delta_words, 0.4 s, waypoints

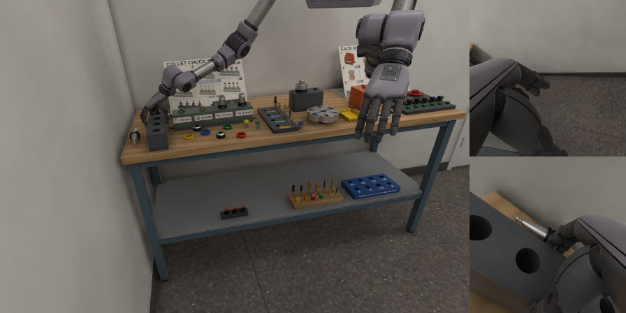R -372 466 1161, 0 100 0, -98 0 -18, 79, tips 14 2 125, 25 95 125, 5 96 125, -12 43 56, -28 40 51. L 300 272 596, 0 100 0, 57 0 82, 96, tips 15 12 123, 26 -105 124, 5 -106 125, -16 -106 122, -40 -102 103. Base. Camera 1357, -2 49 87, 100 5 0

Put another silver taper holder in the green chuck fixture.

R right 1 up 24 tipaway 0 open 17t501488499i501508500m500511500r500499505l501498505 L right 0 B500500500
